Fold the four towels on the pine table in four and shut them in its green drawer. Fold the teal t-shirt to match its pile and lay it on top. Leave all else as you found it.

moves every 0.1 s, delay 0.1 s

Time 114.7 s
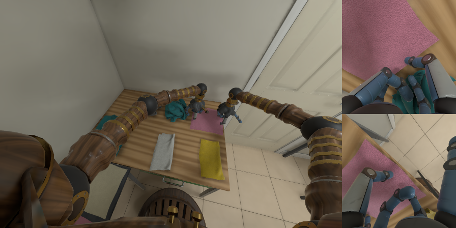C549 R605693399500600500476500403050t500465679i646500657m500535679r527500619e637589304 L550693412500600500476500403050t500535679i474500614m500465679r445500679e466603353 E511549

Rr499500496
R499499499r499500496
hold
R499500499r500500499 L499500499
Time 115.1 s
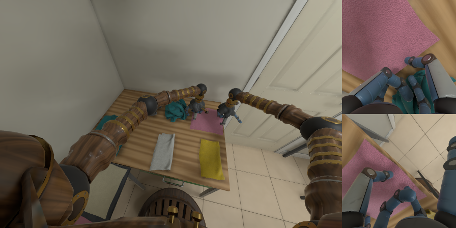C549 R605693399500600500476500403050t500465679i646500657m500535679r526500613e637589304 L550693412500600500476500403050t500535679i474500614m500465679r445500679e465603353 E511549

R499501499 L499502499
R499503499 L499504499
R499505499 L499505499
R499505499 L499505498
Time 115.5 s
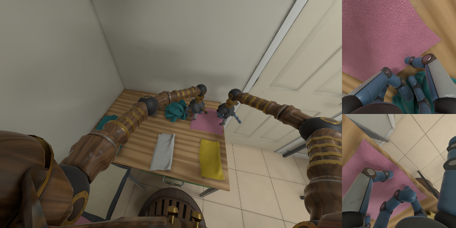C549 R605695399500600500476500403050t500465679i646500657m500535679r526500613e636590304 L551695413500600500476500403050t500535679i474500614m500465679r445500679e466604353 E511549

R499505499 L498505498e507499499
R499504499 L498504499
R499502499 L498502499
hold
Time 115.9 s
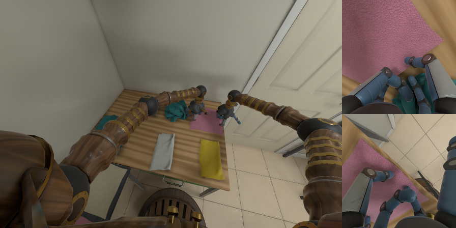C549 R605697399500600500476500403050t500465679i646500657m499535678r526500613e636592304 L551697413500600500476500403050t500534679i474500614m500465678r445500679e467604353 E511549

R499500499
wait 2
Lt500493502m500506501
Lt500491501
Lt500491500
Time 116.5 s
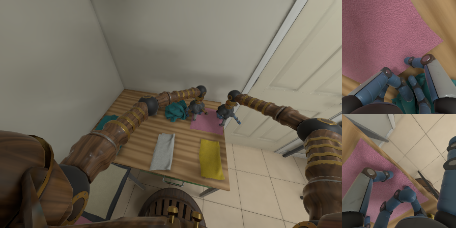C549 R605697399500600500476500403050t500465679i646500657m499535678r526500613e636592305 L551697413500600500476500403041t500529680i474500614m500468679r445500679e467604353 E511549

Lt500490499m500506500
Lt500490499m500506500
Lt500490499m500506500
L498502499t500488497m500506500
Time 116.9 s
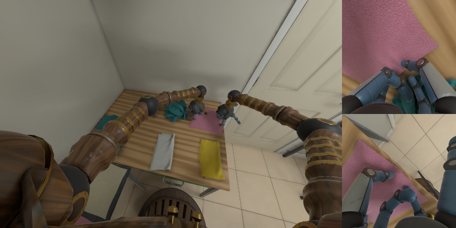C549 R605697399500600500476500403050t500465679i646500657m499535678r526500613e636592305 L551696413500600500476500403025t500518679i474500614m500474679r445500679e467604353 E511549

Lt500486495m500507499
Lt500486494m500508498
Lt500487494m500508498
Lm500508497
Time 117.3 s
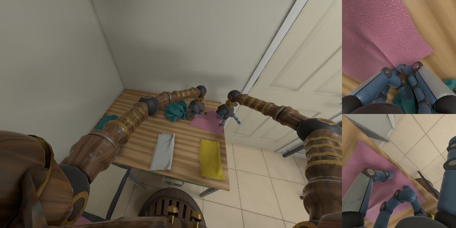C549 R605697399500600500476500403050t500465679i646500657m499535678r526500613e636592304 L551697413500600500476500403002t500503674i474500614m500482678r445500679e467604353 E511549

R499500499 Lm500509497
Rt500508502m501494501 Lm500509496
Rt500510500 Lm500509496
Rt500510500 Lm500510495
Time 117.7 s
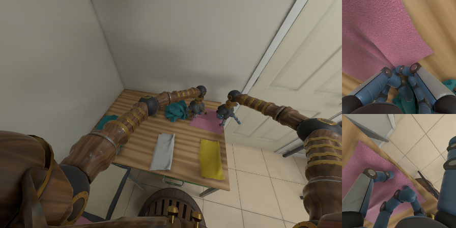C549 R605697399500600501476500403041t500471680i646500657m500531679r526500613e636592305 L551697413500600500476500403000t500500673i474500614m500483678r445500679e467604353 E511549

Rt500510499m500494500
Rt500510499m500494500
Rt500509499m500494500
Rt500511497m500494499
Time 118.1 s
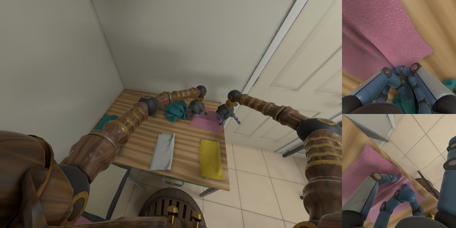C549 R605697399500600500476500403022t500483678i646500657m500525679r526500613e636592305 L551697413500600500476500403000t500501673i474500614m500483678r445500679e467604353 E511549

Rt500512496m500493499
Rt500514494m500492498
Rt500514493m500492498
Rm500491497
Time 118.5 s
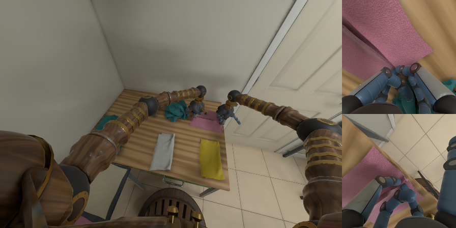C549 R605697399500600500476500403004t500496674i646500657m500519678r526500613e636592305 L551697413500600500476500403000t500501673i474500614m500483678r445500679e467604353 E511549

hold
Rt500507496m501490496
hold
R499497499m501490495 L499498499
R499494499m500489495 L499495499
R498490500e497494506 L499491498m500510495
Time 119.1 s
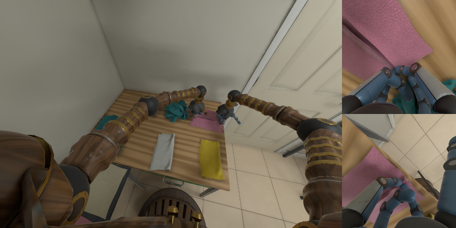C549 R605696399500600500476500403003t500497675i646500657m500519679r526500613e636591304 L551696413500600500476500403000t500500673i474500614m500485678r445500679e467603353 E511549

R498486500 L499487498m500509496
R498484499 L499485499m500509496
R498486498 L499485499m500510495
R498489499 L500488498m500511494
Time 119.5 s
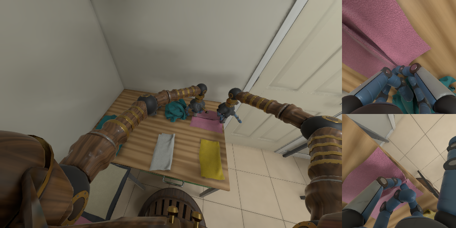C549 R605691399500600501476501403003t500496675i646500657m499519679r526500613e638587304 L551691413500600500476500403000t500500673i474500614m500486678r445500679e465601354 E511549

R499491500 L500492498
L499496499
hold
hold
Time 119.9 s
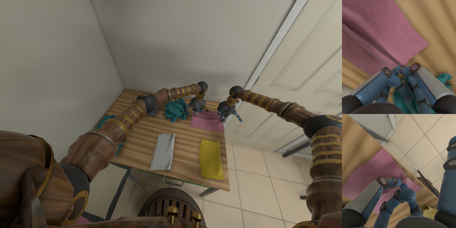C549 R605688399500600500476500403003t500496675i646500657m499519679r526500613e638586304 L551689412500600500476500403000t500501673i474500614m500486678r445500679e465601354 E511549

hold
Lt500508501m500494501
hold
Lt500508501m500494500
Lt500509501m500494500
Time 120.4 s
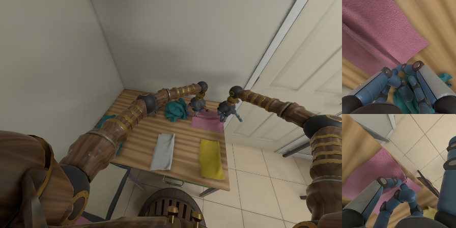C549 R605688399500600500476500403003t500496675i646500657m499519679r526500613e638586304 L551689412500600500476500403007t500508674i474500614m500482678r445500679e465601354 E511549

Lt500509501m500494500
Lt500509500m500494500
Lt500511502m500494500
Lt500512503m500494500
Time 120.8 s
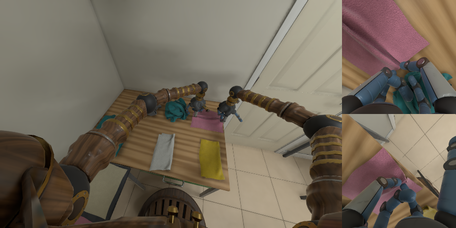C549 R605689399500600500476500403003t500496675i646500657m499519679r526500613e638586304 L551689412500600500476500403025t500519675i474500614m500475677r445500679e465601354 E511549

Lt500514503m500494500
Lt500513503m500493501
Lm500492501
Lt500505501m500493501
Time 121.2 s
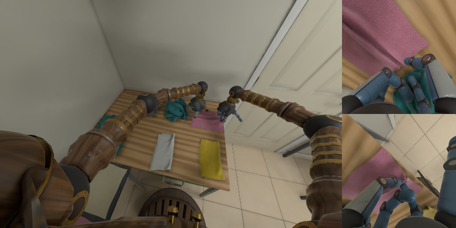C549 R605689399500600500476500403003t500496675i646500657m499519679r526500613e638586304 L551689412500600500476500403048t500535679i474500614m500468678r445500679e465601354 E511549

hold
L499502499
L500505500
L501509500
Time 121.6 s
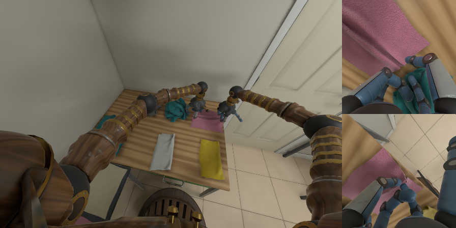C549 R605688399500600500476500403003t500496675i646500657m499519679r526500613e638586304 L551690413500600500476500403055t500537679i474500614m500463679r445500679e466601354 E511549

L501511500
L500511500
L500508500
L500506499
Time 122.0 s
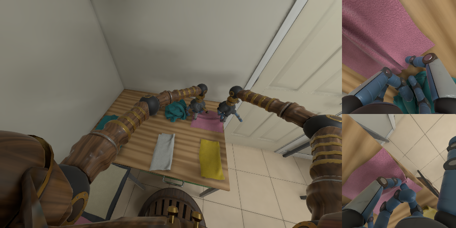C549 R605689399500600500476500403003t500496675i646500657m499519679r526500613e638586304 L552695413500600500476500403055t500537679i474500614m500463679r445500679e469603352 E511549

L499505499
L498504499
L498503499
hold
